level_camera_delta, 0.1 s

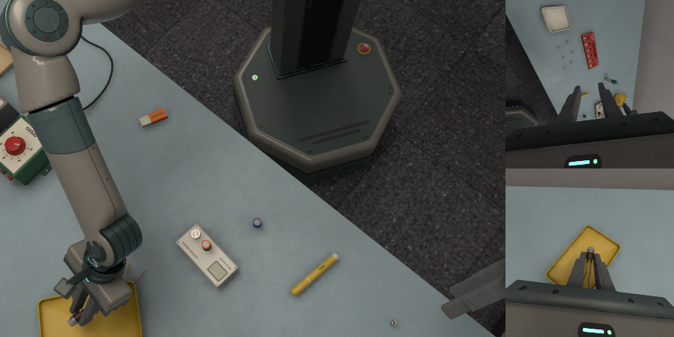R -337 1049 60, -42 82 -40, -65 3 76, 19. L 317 876 69, -54 78 -30, -53 -60 -60, 40. Camera 1122, -1 95 32, 100 1 0

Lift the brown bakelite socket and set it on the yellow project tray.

R495514496500500500481 L500500500
